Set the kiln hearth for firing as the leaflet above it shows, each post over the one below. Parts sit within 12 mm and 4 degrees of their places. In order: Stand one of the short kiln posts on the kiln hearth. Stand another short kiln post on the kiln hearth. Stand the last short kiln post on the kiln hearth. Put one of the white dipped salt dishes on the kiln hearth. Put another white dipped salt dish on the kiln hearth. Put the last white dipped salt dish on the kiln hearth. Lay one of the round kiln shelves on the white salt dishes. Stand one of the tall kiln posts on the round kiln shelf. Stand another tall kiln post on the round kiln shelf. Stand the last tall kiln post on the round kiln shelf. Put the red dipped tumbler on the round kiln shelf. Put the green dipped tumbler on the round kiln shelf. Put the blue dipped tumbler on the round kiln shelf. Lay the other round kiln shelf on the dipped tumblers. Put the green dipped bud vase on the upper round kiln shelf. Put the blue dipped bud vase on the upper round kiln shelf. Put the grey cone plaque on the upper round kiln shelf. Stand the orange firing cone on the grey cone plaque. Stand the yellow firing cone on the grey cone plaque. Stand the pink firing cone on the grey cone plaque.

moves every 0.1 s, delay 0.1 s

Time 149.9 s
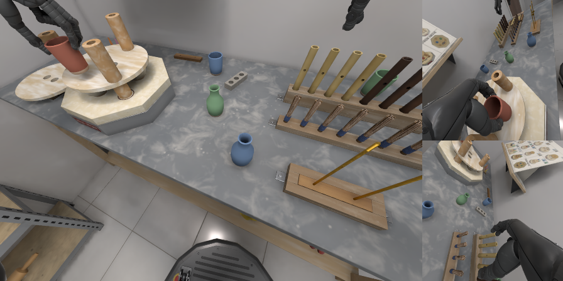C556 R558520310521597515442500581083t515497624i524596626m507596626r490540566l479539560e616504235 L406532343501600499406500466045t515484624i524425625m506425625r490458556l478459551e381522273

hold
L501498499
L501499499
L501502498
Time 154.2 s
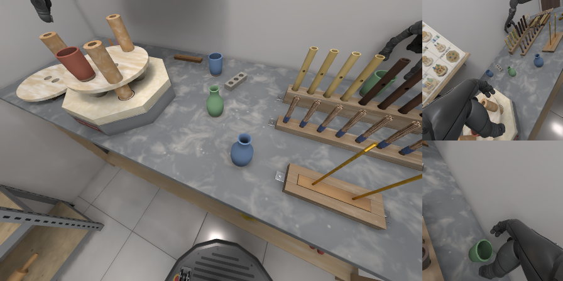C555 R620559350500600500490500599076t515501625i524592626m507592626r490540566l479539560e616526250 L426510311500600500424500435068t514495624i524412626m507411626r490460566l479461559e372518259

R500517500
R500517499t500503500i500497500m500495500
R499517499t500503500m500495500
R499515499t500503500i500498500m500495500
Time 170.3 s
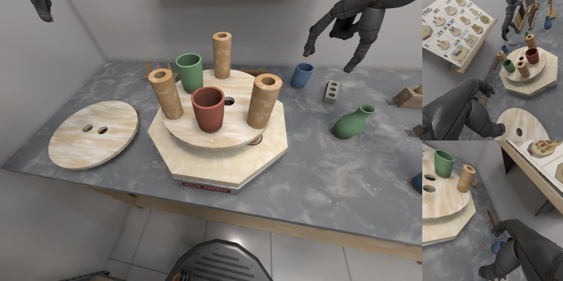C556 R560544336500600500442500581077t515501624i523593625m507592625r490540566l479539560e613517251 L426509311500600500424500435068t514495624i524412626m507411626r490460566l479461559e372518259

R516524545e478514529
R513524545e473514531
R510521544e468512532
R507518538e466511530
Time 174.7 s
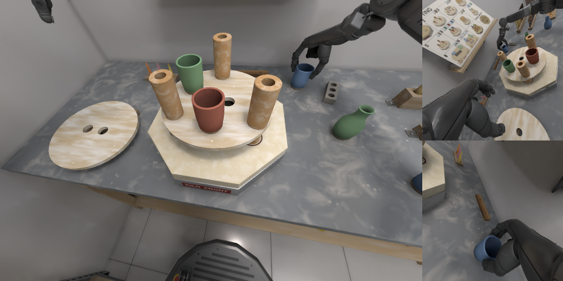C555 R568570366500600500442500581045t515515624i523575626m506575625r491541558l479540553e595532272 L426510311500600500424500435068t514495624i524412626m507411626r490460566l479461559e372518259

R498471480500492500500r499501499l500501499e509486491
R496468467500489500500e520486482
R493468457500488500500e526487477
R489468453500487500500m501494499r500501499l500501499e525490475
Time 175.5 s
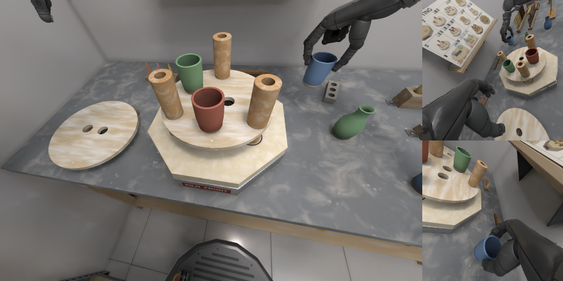C556 R561547338501600501421500561045t515515624i524575626m507575626r490542556l478542551e608523258 L426510311500600500424500435068t514495624i524412626m507411626r490460566l479461559e372518259

R468472460499488501500
R464474464500488500500
R458476470500487500500
R453478477500487500500
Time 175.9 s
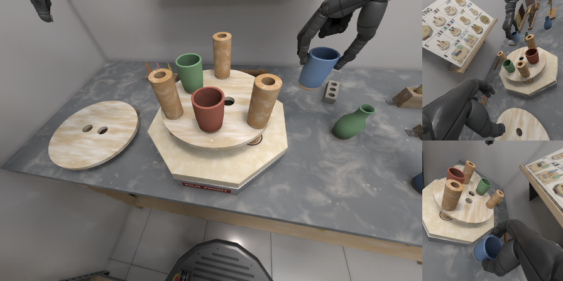C556 R548537323500600501412500547045t515515624i524575626m507575626r490542556l478542551e610519255 L426509311500600500424500435068t514495624i524412626m507411626r490460566l479461559e372518259

R449481485499487501500e476485519
R447485492499488501500
R447490499500488500500
R452497504500488500500
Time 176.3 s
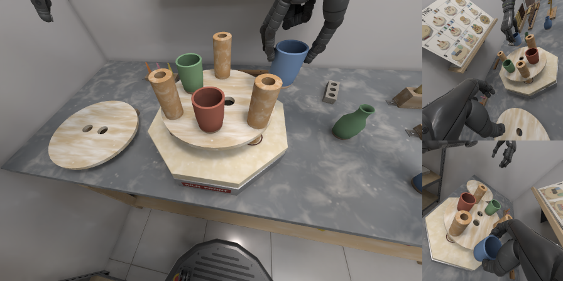C556 R530531318500600500406500533045t515515624i524575626m507575626r490542556l478542551e602514261 L426509311500600500424500435068t514495624i524412626m507411626r490460566l479461559e372518259

R464505505500489501500
R478510504500491501500
R490508502
R497503500501498500500
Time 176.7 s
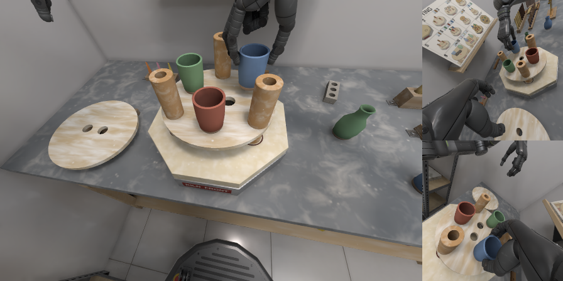C556 R515532320500600499402500518045t515515624i524575626m507575626r490542556l478542551e590514269 L427510311500600500424500435068t514495624i524412626m507411626r490460566l479461559e373518259

hold
hold
hold
hold
hold
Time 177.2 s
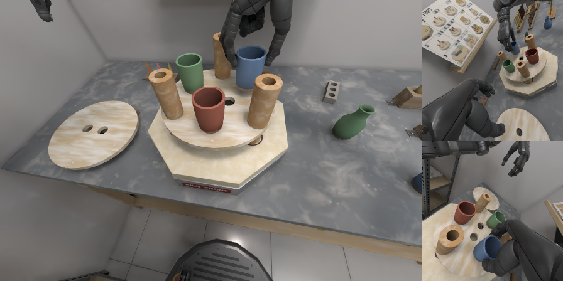C556 R513533320500600500401500517045t515515624i524575626m507575626r490542556l478542551e590515270 L427509311500600500424500435068t514495624i524412626m507411626r490460566l479461559e373518259

R502499500
hold
hold
hold
R500502498e500500500
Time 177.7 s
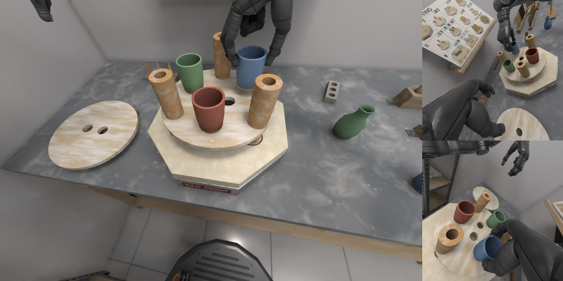C556 R514534320500600500401500517045t515515624i524575626m507575626r490542556l478542551e589515270 L427509311500600500424500435068t514495624i524412626m507411626r490460566l479461559e373518259

R500505497e502501499
R501508497e503504500
R501508498e502505501
R501505499e500502501
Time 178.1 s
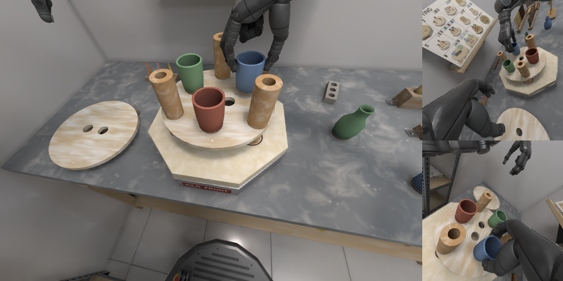C556 R514536320500600500401500517045t515515624i524575626m507575626r490542556l478542551e590515270 L426510311500600500424500435068t514495624i524412626m507411626r490460566l479461559e373518259

hold
hold
hold
hold
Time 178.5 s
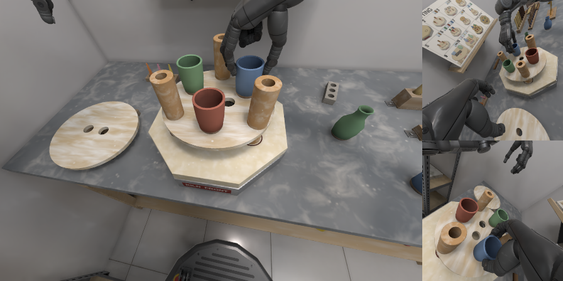C555 R514538320500600500401500517045t515515624i524575626m507575626r490542556l478542551e591516270 L427510311500600500424500435068t514495624i524412626m507411626r490460566l479461559e373519259

Li499499500m500501499
Lt500504500i497495500m499512496
Lt501510500i495489500m498535480
Lt501515499i494486499m499540462
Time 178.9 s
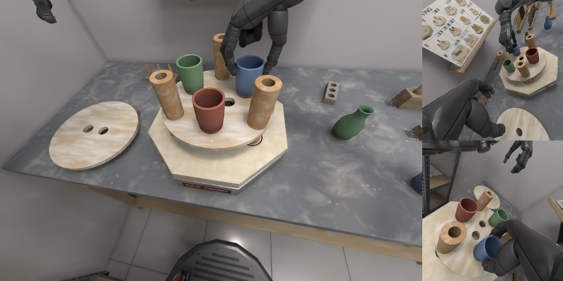C555 R514538320500600500401500517045t515515624i524575626m507575626r490542556l478542551e591516270 L427510311500600500424500435068t514497625i522408626m506419623r490460566l479461559e373519259

Lt501514498i494489498m501530459
Li496494498
hold
Lt500501500m500501494
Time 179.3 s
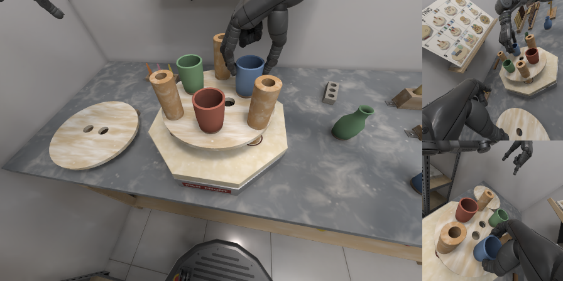C555 R514538320500600500401500517045t515515624i524575626m507575626r490542556l478542551e591516270 L427510311500600500424500435070t515512623i516397625m506456580r490460566l479461559e373519259

Lm500500495
hold
Rt501511499i499495499m499494498r500501500 Lt500494501i500501500
R501499499t500505499i500498499m500497499 L500501499500502500500t500489502i500507501
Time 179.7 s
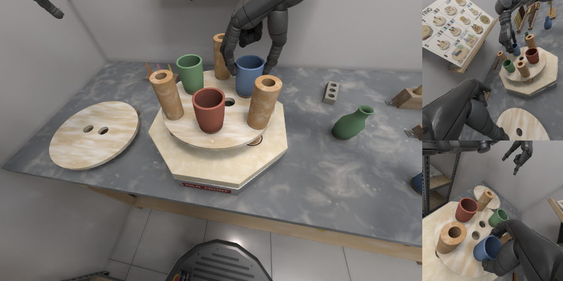C555 R514538320500600500401500517045t515515624i524575626m507575626r490542556l478542551e591516270 L427510311500600500424500435070t515512623i515397625m506456575r490460566l479461559e373519259

Rt500499500i500501500m500501500r500499500 L498506499500506500500t500487501i500512500
Rt500499500r500499500 L495516500500510500500t500487500
Rt500499500i500502500m500502500 L491527501500514500500t500489499
R501493498t500498500i500502500m500502500 L487536502500516500500t500489500i500505499
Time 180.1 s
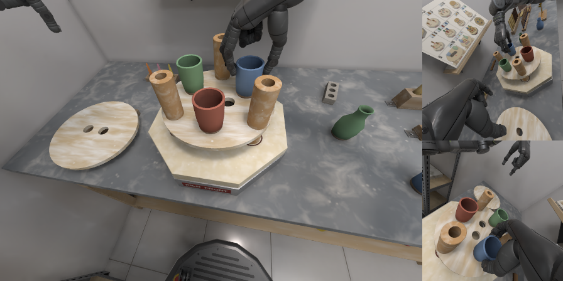C555 R514538320500600500401500517049t515513624i524577626m507577626r490542556l478542551e591516270 L425515311500600500418500443048t516496624i515411626m506456575r490460566l479461559e372521258

R501484498t500496500i500504500m500504500 L484542503500518500500t500487500i500511500
R504475497t500492500i500510500m500510500r500500503l500499503 L482545504500518500500t500487500i500513500
R510472497i500510500m500510500r500499503 L481546505500519500500t500490500i500513500
R524475495i500507500r500499507l501498506 L480545505500519500500t499500500i500504500
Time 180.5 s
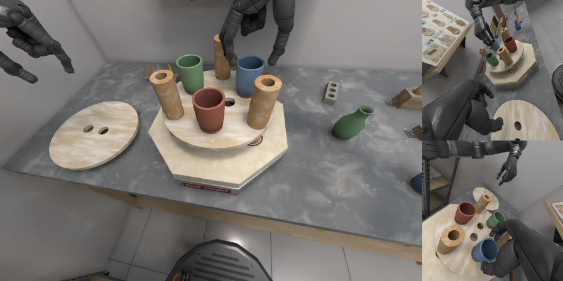C555 R515531320500600500401500517061t515508624i524584626m507584626r490542557l478541552e590514269 L418532313500600500406500465028t515482624i515422625m506456575r490460566l479461559e368530254

R540483492r500500504l500499503e518497488 L480543505500519500500t500498500i500504500m500500499r500500499l500500499
R552491490r500500503e528502482 L481543505500518500500t500501500r499500500l500501500
R555495488r500500502l500500502e530505481 L482543505500519500500t500496500i499504500
R554496488e527506481 L485541503501518500500t500499500i500501500m500500501r500500501l500500501
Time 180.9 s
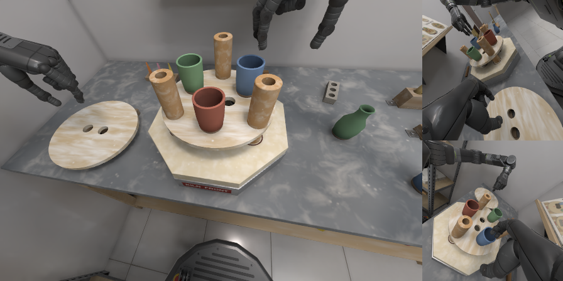C556 R528525318500600500401500517069t515505624i524589626m507588626r490541562l478540556e597512264 L411548315500600500401500487024t515480624i516427625m506457574r490460565l479461559e366536251

R554496489r500500502e525507481 L488541502501517500500t500495499i500504499m501500500r500499500l500499500
R553496489r500500502l500500502e521505483 L493536501500514501500t500498500i500502500m500500501l500499500
R550496490e518505484 L497527501500511501500t500498500i500503500
R542496491e513503488 L499516500500507500500t500501501i500498501l500501500
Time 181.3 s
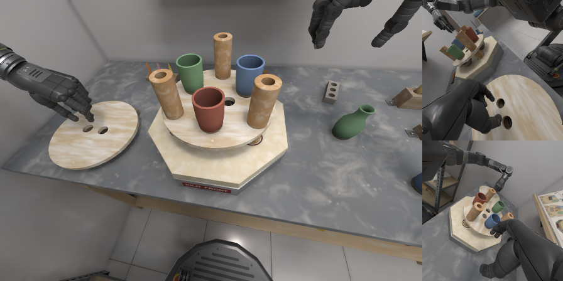C555 R551524313500600500401500517069t515505624i524589626m507588626r490541565l478539559e607515256 L406566316500600500401500512018t515477624i515430625m506457574r490459566l479460559e365538251

R533497493r500499501l501500501e509503491 L500506499t500499500i500501500r500501500
R520498495 L501500499500501500500t500494499i500506499m500500498r500500499l501500499
Lt500499500i500501500m500499500r500500501l501500500
Lr500500501
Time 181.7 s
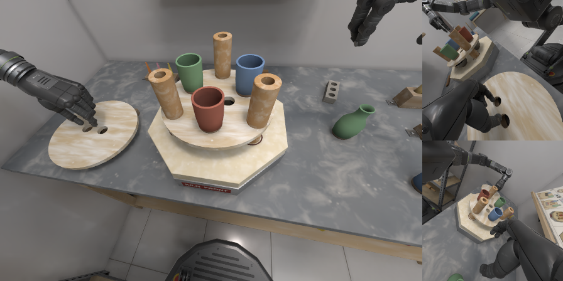C556 R563523311500600500401500517069t515505624i524589626m507588626r490540566l479539560e612516251 L405569316500600500401500517014t515474624i515432625m506457573r490460565l479461559e365539252

R500499499 Lm500500501
hold
L500501499
L500508500
L500516500501500500500
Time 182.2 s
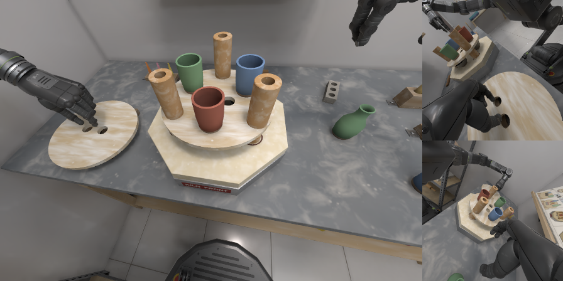C556 R563523311500600500401500517069t515505624i524589626m507588626r490540566l479539560e612516251 L405569316500600500401500517018t515476625i516430625m506457574r490460566l479461560e365539252

L501520500
L501518499
L501510499
L500503499
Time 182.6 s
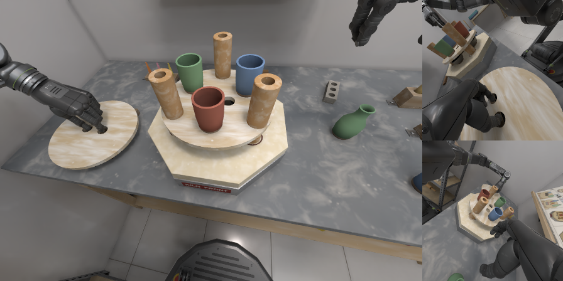C556 R563523311500600500401500517069t515505624i524589626m507588626r490540566l479539560e612516251 L405576317500600500401500517018t515476625i516430625m506457574r490460566l479461560e365540251

hold
hold
Lt500498500i499501500
L501498500499500500500t500494500i499505500
hold
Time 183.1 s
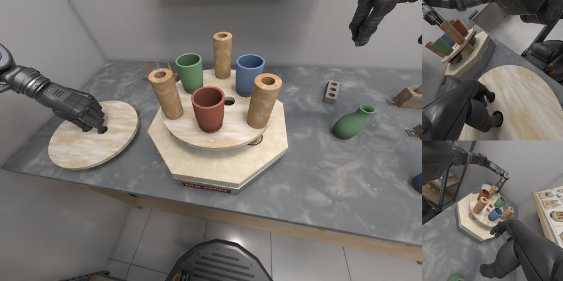C556 R563523311500600500401500517069t515505624i524589626m507588626r490540566l479539560e612516251 L405578317500600500401500517017t515476625i515430626m506457574r490460566l479461560e365540251

Lt500495500i500506500
Lt500495500i501506500
Lt500500499i501506500
Lt500493498i501507498r500500499
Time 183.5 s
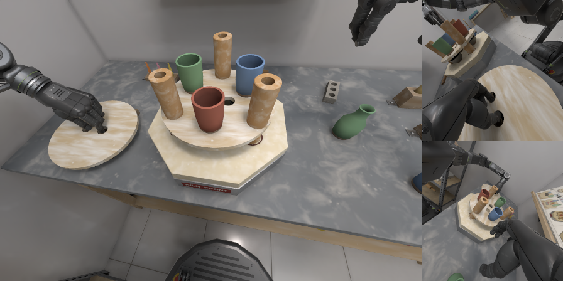C556 R563523311500600500401500517069t515505624i524589626m507588626r490540566l479539560e612516251 L405578317500600499401500517009t515470625i515436626m506457574r490460566l479461560e365540251

Lt502481494i503519493m500500497r500500497l500500498
Lt503469487i505529486l500500497
Lt504467486i506531485m500500497r500500497
Lt504467485i506532484m500500497r500500497l501499497
Lm500500497r500500497
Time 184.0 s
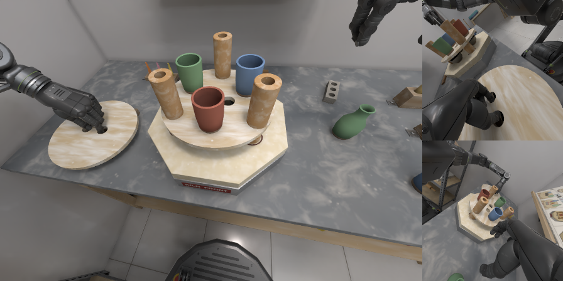C556 R563523311500600500401500517069t515505624i524589626m507588626r490540566l479539560e612516251 L405578317500600499401500517006t515468624i516438625m506457572r490460564l479461557e365540251

Lm500500497r500500497l501499498
Lm500500497r500500497l500500498
hold
Lm500500497r500499497l500500498
L501496499
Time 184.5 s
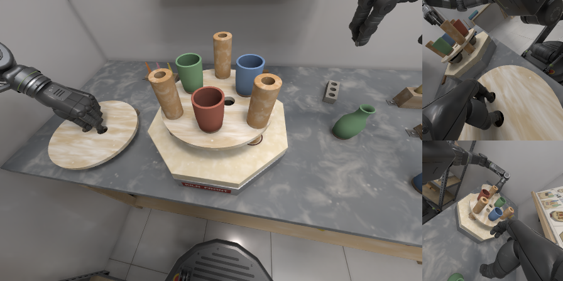C556 R563523311500600500401500517069t515505624i524589626m507588626r490540566l479539560e612516251 L405578317500600499401500517006t515468624i515438625m506456567r490460559l479460554e365540251

L501488499m500500497l500499498e500493502
L502477499e502492504
L506461498m500499498r499499499l500499499
L511449497
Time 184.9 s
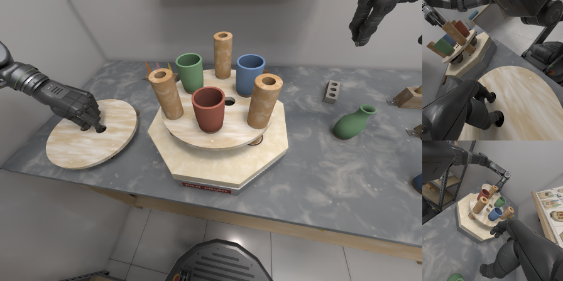C556 R563523311500600500401500517069t515505624i524589626m507588626r490540566l479539560e612516251 L405575317500600499401500516006t515468624i515438625m507456564r490459557l478459552e365539251

L517443498
L521443498r500498499
L526446498
L529448498
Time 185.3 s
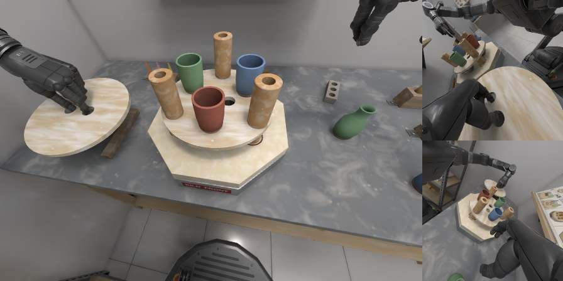C556 R563523311500600500401500517069t515505624i524589626m507588626r490540566l479539560e612516251 L411555317500600500401500517007t515468624i515438625m507455563r490458556l478459551e368535256

L532450497e516480520
L535451497e517478519
L537453497e519476519
L540456497e523474522
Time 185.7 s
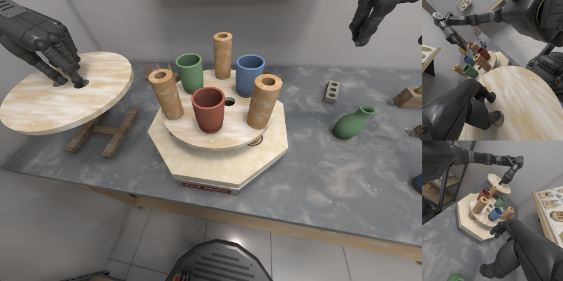C556 R563523311500600500401500517069t515505624i524589626m507588626r490540566l479539560e612516251 L423536316500600500401500517007t515468624i515438625m507455563r490457556l478459551e373527264

L542459497
L545461498
L547465497
L549469497e529477517
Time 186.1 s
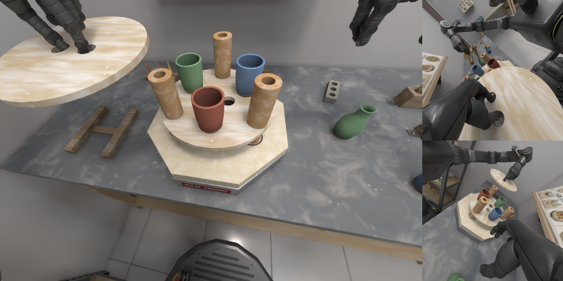C556 R563523311500600500401500517069t515505624i524589626m507588626r490540566l479539560e612516251 L439521316500600499401500517007t515468624i515438625m507455563r490457556l478459551e382517272

L552475496e530478516
L553479496e531480515
L556486496e532483515
L556492497e532487515
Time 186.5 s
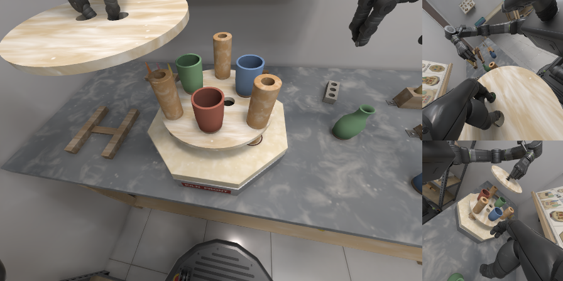C556 R563523311500600500401500517069t515505624i524589626m507588626r490540566l479539560e612516251 L459512315500600499401500517007t515468624i515438625m507455563r490457556l478459551e393509279

L555499497e532490515
L554505496e529494513
L550512496e526498512
L545516496e523502512
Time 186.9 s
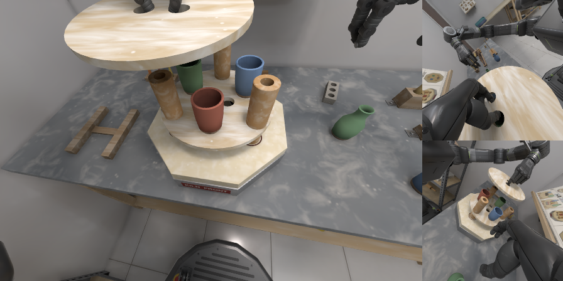C556 R563523311500600500401500517069t515505624i524589626m507588626r490540566l479539560e612516251 L479511315500600499401500517007t515468624i515438625m507455563r490457556l478459551e405505285

L532517496e516505510
L520515497e509506507
L508508498e503504503
Le501502501
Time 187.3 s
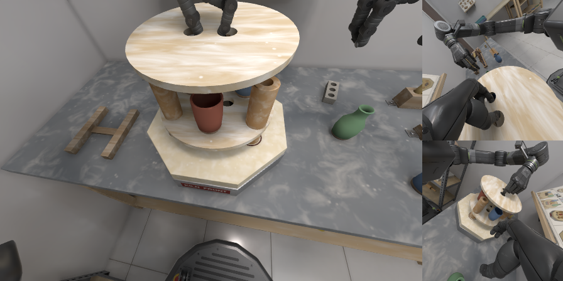C556 R563523311500600500401500517069t515505624i524589626m507588626r490540566l479539560e612516251 L496520314500600499401500517007t515468624i515438625m507455563r490457556l478459551e412505288

hold
hold
hold
hold
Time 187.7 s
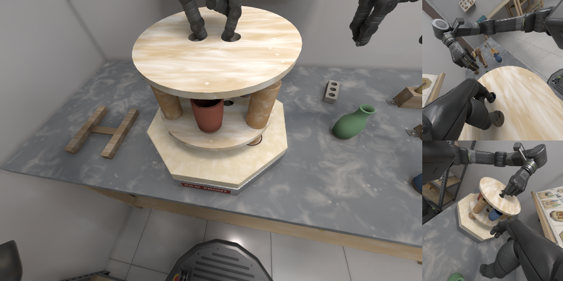C556 R563523311500600500401500517069t515505624i524589626m507588626r490540566l479539560e612516251 L497521314500600500401500517007t515468624i515438625m507455563r490457556l478459551e412506288

L499497499
L498497499
hold
hold
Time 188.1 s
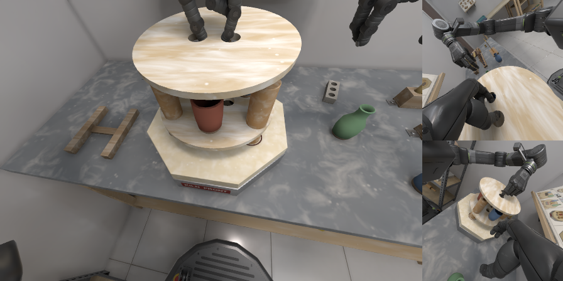C556 R563523311500600500401500517069t515505624i524589626m507588626r490540566l479539560e612516251 L496521314500600499401500517007t515468624i515438625m507455563r490457556l478459551e412506288

hold
L499499499499500500500
L499502500497500501500
L499505500496500501500
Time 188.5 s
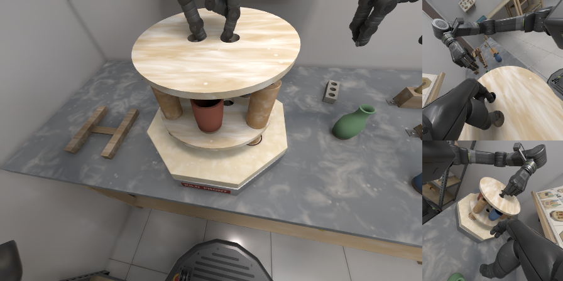C556 R563523311500600500401500517069t515505624i524589626m507588626r490540566l479539560e612516251 L496521314500600499401500517007t515468624i515438625m507455563r490457556l478459551e411506289

L500506500
L500507499
L499507499
L499503498
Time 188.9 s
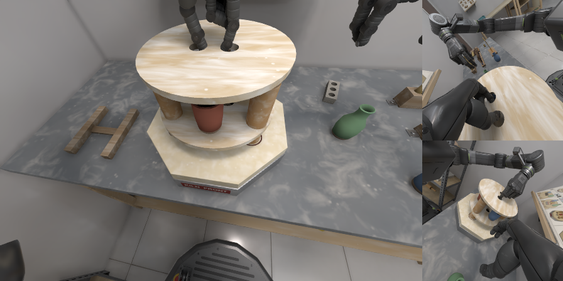C556 R563523311500600500401500517069t515505624i524589626m507588626r490540566l479539560e612516251 L496525314499600495401500517007t515468624i515438625m507455563r490457556l478459551e411508290

L499499499
hold
hold
R504505499500502500500t500506500i500495500m500494500 L499500498t502483494i503517494
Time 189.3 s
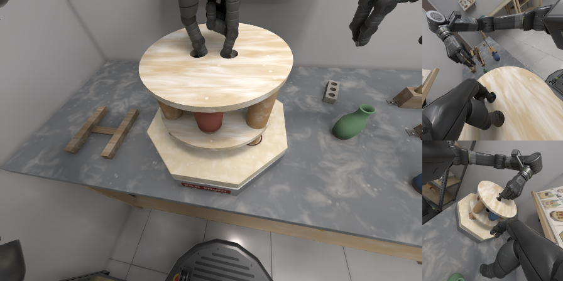C556 R563523311500600500401500517069t515505624i524589626m507588626r490540566l479539560e612516251 L496527314499600496401500517007t515468624i515438625m507455563r490457556l478459551e411509290

R508513499500505500500t500511500i500490500m500489500 L499501498t500501500i500501500
R515523499500507500500t500504500i500499500m500498499r500500499l500500499 Li500499500
R520529499500508499500t500508500i500497500m500497499r500500498l500500498 L500498499499500500500t500501500i500499500
R525535499500508500500t500502500i500497500m500497500r499500500l500499500 L500491499t500501500i500498500
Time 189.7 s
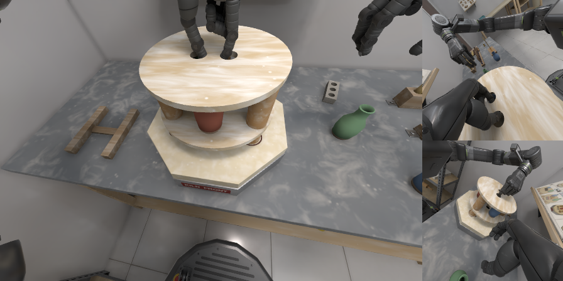C556 R565527311500600500402500521055t515512624i524582626m507581626r490540566l479539560e615519248 L496528314500600496401500517009t515470624i515437626m507455563r490457556l478459551e410510290

R527537499500509500500t500503500i500496500r500500501l500500501e517519480 L499482497t500502500i500498500e506491498
R526536499500509500500t500499500i500500499m499500500l500500501e516517479 L497477488t500509500i500492500m500501504r500502504l500500502e501487494
R523533499501508499500t500505500i500498500m500498500r500501500 L495478476t500508500i500494500r500501503l500501503
R516527499501507499500t500501500m500499500 L492484463t500505500m500500506r500502507l501502506
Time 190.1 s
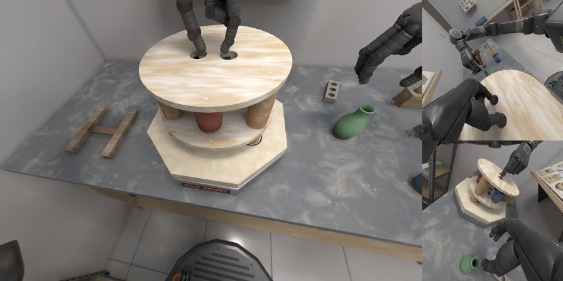C556 R576543311500600500406500534049t515515624i524580625m506579625r490540566l479539560e622527240 L496522313500600495401501516014t515473624i515433626m507456563r490457556l478459551e411507289

R510520499500506500500t500503500m500497500 L490489456m500500506r500500504
R504511499t500499500m499500500 L489493450m500500506r500500504l500500503e479493485
Rt500499500m500501500 L489494448m500500502r500500502l500500502
Rm500501500 L490494450m500500502r500500502l500500502
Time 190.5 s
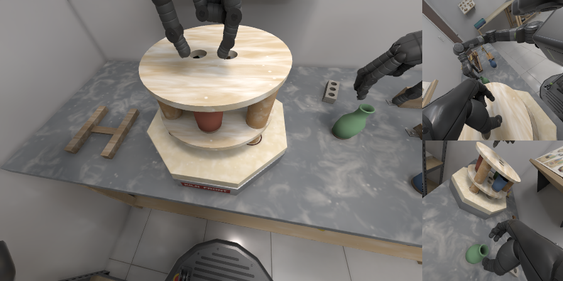C556 R581552312500600500409500541045t515517624i524578626m506577625r490540566l479539560e625531236 L493517297499600495401500517021t515479624i515429626m507456571r490459563l479461557e404504284

L491494455m500500502
L493496465r500501501
L494498474r500501501e495504499
L496499485500500500500e500505503
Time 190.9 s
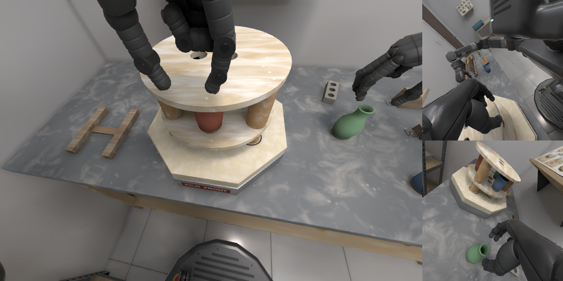C555 R581553312500600500409500541047t515516624i524578626m506578625r490541566l479539560e625532236 L490516279499600495401500516021t515479624i515428626m507457574r490459565l478461559e399503279

Lr500500501e500503502
L499499498r500500501
hold
hold
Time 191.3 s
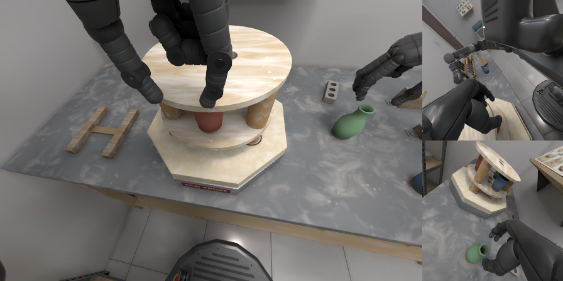C555 R581552312500600500409500541047t515516624i524578626m506578625r490541566l479539560e625531236 L489516275499600495401500516021t515479624i515428626m507456574r490459566l478461559e398504280

hold
hold
R498498499
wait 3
R499505499t500503500i500497500m500497500
